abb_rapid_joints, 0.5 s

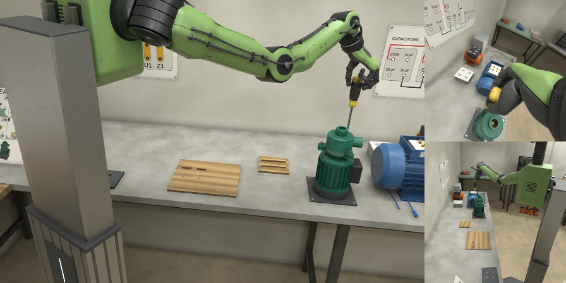R joints 58 26 53 -83 50, 696 -449 385, 16 20 -97, 45 -89 -11, 33, tips 13 22 124, 25 70 125, 6 71 125, -10 42 57. Torso joints 923. Base. Camera -530 -760 767, 72 52 -46, 60 -80 2
MoveAbsJ [57.9,25.7,52.6,-82.6,49.8], vmax, fine, tool0;
g_MoveTo 33.1;
Set_thumb [13.4,22.3,124.3];
Set_index [24.7,70.2,125.5];
Set_middle [5.7,70.6,125.0];
Set_ring [-9.7,42.0,56.9];
Set_torso [923.5];
Set_base [0.0,0.0,0.0];

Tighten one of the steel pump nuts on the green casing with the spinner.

MoveAbsJ [63.1,23.0,44.5,-77.2,-10.6], vmax, fine, tool0;
g_MoveTo 33.9;
Set_thumb [14.5,22.5,124.3];
Set_index [23.7,70.7,125.5];
Set_middle [6.7,71.7,125.0];
Set_ring [-9.7,40.4,64.9];
